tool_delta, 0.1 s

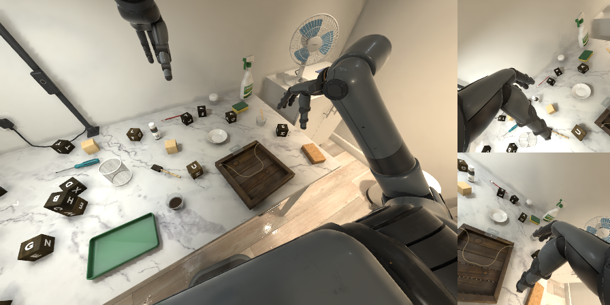R 214 308 428, 0 100 0, -34 0 94, 96, tips 17 -13 122, 29 106 123, 6 107 125, -18 107 121. L -162 154 424, 0 100 0, 34 0 -94, 96, tips 17 13 122, 29 -106 123, 6 -107 125, -18 -107 121. Base. Head -20 50. Camera 593, 0 76 65, 100 0 0

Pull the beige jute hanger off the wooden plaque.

R497499500500500500500 L504501499500500500500 B500500447
